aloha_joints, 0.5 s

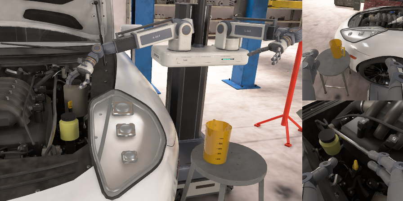R joints 87 76 98 45 -43 20, 198 -811 848, 51 -57 -65, -70 -71 7, 59, tips 0 -39 145, 12 38 146, -12 38 147. L joints 17 93 22 65 -95 1, 521 84 1052, 20 -89 -42, -97 -22 1, 126, tips 0 75 145, 12 -74 147, -12 -74 147. Torso joints 625. Camera 1716 -826 1330, -90 26 -35, 27 96 4
[0.301, 1.615, 0.022, 1.142, -1.663, 0.021, 1.00, 0.000, 0.075, 0.145, 0.012, -0.074, 0.147, -0.012, -0.074, 0.147, 1.525, 1.322, 0.098, 0.788, -0.749, 0.354, 0.47, 0.000, -0.039, 0.145, 0.012, 0.038, 0.146, -0.012, 0.038, 0.147, 0.625]

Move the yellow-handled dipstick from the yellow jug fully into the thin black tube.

[0.301, 1.615, 0.022, 1.142, -1.663, 0.021, 1.00, 0.000, 0.075, 0.145, 0.012, -0.074, 0.147, -0.012, -0.074, 0.147, 1.520, 1.415, 0.068, 0.724, -0.815, 0.447, 0.48, 0.000, -0.039, 0.145, 0.012, 0.038, 0.146, -0.012, 0.039, 0.147, 0.625]
